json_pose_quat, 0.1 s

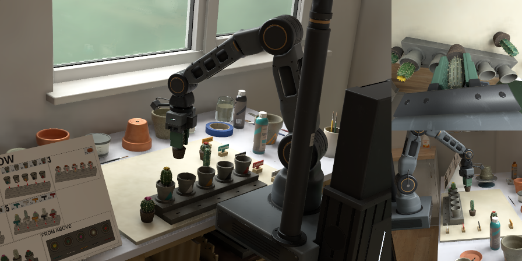R 418 140 172, 0 0 -100, 39 -92 0, 25. Base. Camera -859 1238 846, 69 -63 -35, -65 -75 7
{"arm": {"position": [0.418, 0.140, 0.172], "rotation": [0.001, 0.980, 0.199, 0.001], "gripper": 0.025}, "base": [0.000, 0.000, 0.000]}

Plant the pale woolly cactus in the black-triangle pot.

{"arm": {"position": [0.385, 0.094, 0.173], "rotation": [0.001, 0.986, 0.169, -0.002], "gripper": 0.000}}
